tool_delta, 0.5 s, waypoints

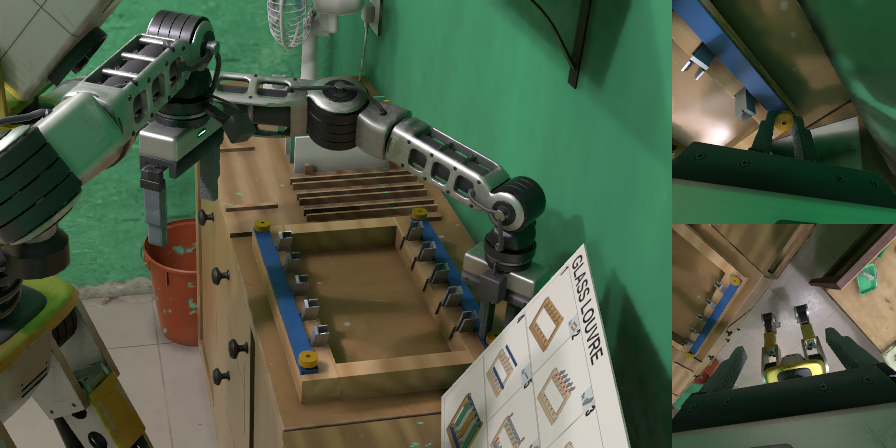R -147 615 1086, 0 100 0, -38 0 -92, 110. L 269 870 1224, 0 100 0, 79 0 -62, 25. Base. Camera 941, 2 50 87, 100 -5 0

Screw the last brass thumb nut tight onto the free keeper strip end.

R500500500 L500500501500500374515 B500500500
